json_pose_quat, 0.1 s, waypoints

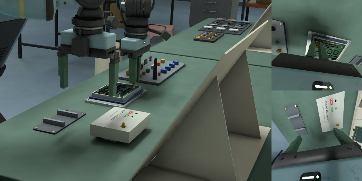R 610 -268 114, 1 0 -100, 100 5 1, 109. L 573 56 50, 0 -1 -100, 5 -100 1, 14. Base. Camera 1104 -1095 412, -39 87 -30, 90 43 5
{"right": {"position": [0.610, -0.268, 0.114], "rotation": [0.003, 0.689, 0.725, 0.004], "gripper": 0.109}, "left": {"position": [0.573, 0.056, 0.050], "rotation": [0.003, 1.000, 0.027, 0.002], "gripper": 0.014}, "base": [0.000, 0.000, 0.000]}

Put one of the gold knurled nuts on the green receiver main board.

{"left": {"position": [0.574, 0.056, 0.045], "rotation": [0.002, 1.000, 0.027, 0.002], "gripper": 0.000}}
